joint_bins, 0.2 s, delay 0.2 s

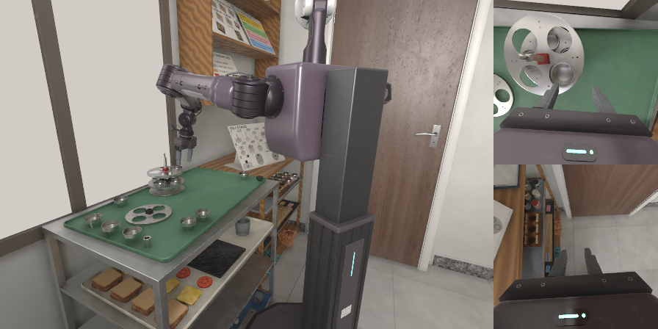R joints 108 77 -117 99 -73 -27 -15, 495 -518 171, 28 -41 -87, -82 -57 0, 34. L joints 102 30 -120 70 -68 8 -19, 625 257 143, 15 9 -98, 51 -86 0, 65. Torso joints 754. Base. Camera -561 601 464, 83 -49 -27, -51 -86 1

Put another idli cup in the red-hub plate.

128 128 128 128 128 128 128 78 124 110 129 129 135 128 108 157 128 128 128 128
